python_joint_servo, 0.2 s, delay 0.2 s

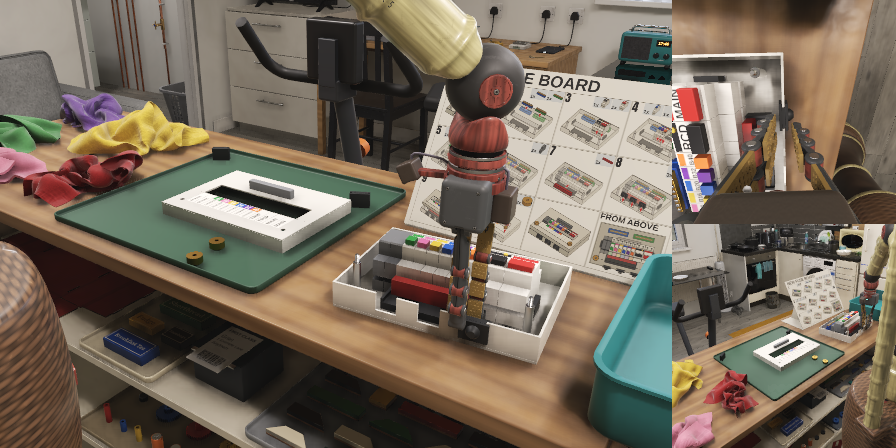R joints 35 31 27 74 0 49 32, 578 -380 53, -1 0 -100, -92 -39 1, 21. Torso joints 248. Base. Camera 25 -811 480, 58 70 -42, 77 -63 0
arm.servo_j([0.607, 0.534, 0.472, 1.285, -0.001, 0.854, 0.563])
arm.gripper.move(0.021)
torso.move(0.248)
base.move(0.000, 0.000, 0.000)

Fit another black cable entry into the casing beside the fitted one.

arm.servo_j([0.516, 0.443, 0.435, 1.314, 0.000, 0.947, 0.605])
